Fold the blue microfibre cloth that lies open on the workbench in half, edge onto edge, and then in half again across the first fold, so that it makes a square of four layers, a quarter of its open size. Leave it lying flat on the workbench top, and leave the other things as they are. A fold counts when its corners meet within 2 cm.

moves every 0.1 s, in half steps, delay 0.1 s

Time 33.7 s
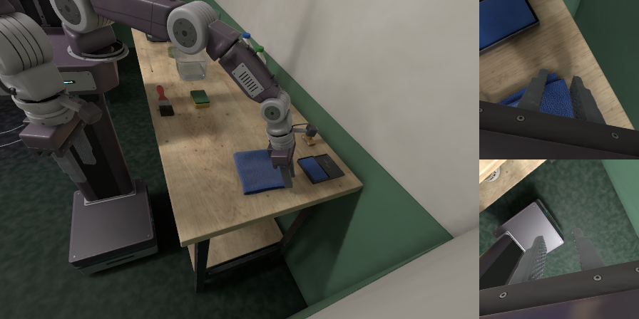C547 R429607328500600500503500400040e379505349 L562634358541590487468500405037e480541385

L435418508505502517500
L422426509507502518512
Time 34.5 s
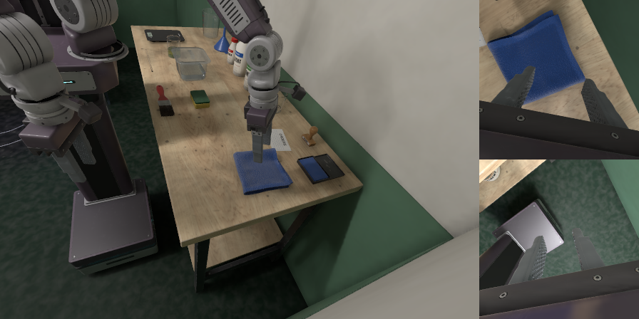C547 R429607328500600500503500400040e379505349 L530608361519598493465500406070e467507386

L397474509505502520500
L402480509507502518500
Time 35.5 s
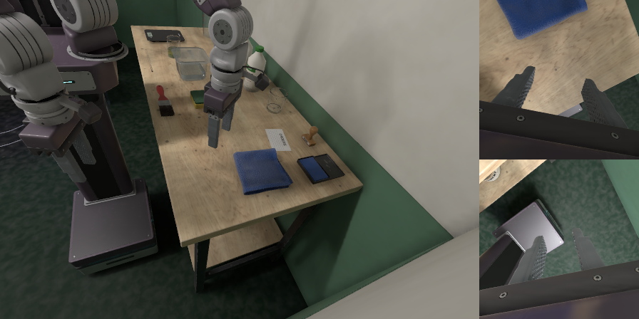C547 R429607328500600500503500400040e379505349 L502602364500600500462500407070e456495386

hold
hold
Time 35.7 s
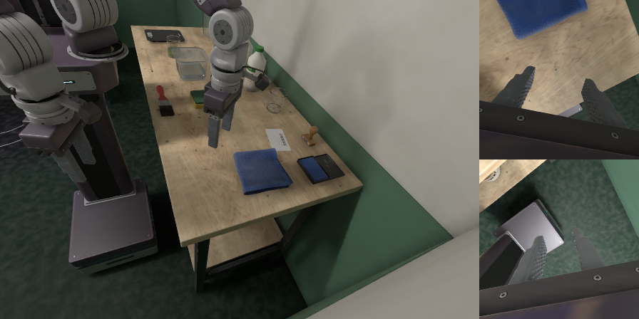C547 R429607328500600500503500400040e379505349 L502602364500600500462500407070e456495386

hold
hold
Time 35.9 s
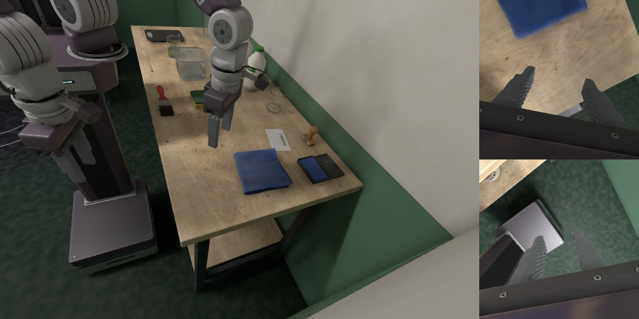C547 R429607328500600500503500400040e379505349 L501602364500600500462500407070e456495386

hold
hold
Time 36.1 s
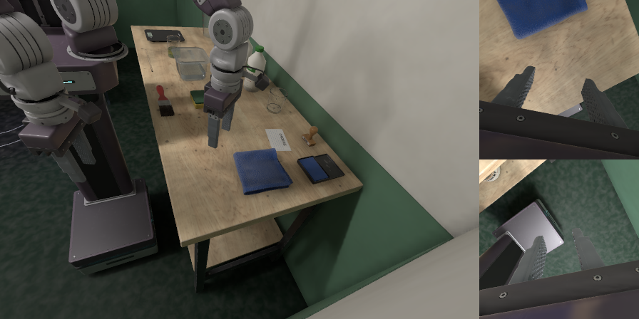C547 R429607328500600500503500400040e379505349 L501602364500600500462500407070e456495386

hold
hold
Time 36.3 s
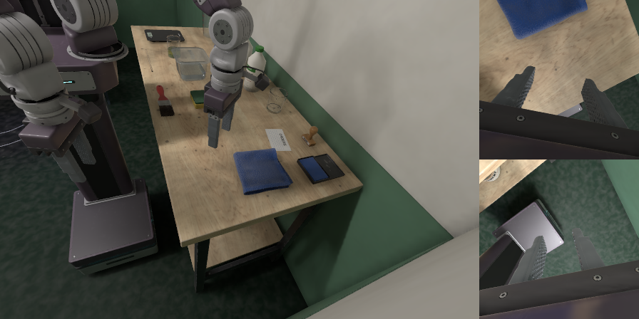C547 R429607328500600500503500400040e379505349 L502602364500600500462500407070e456495386

done
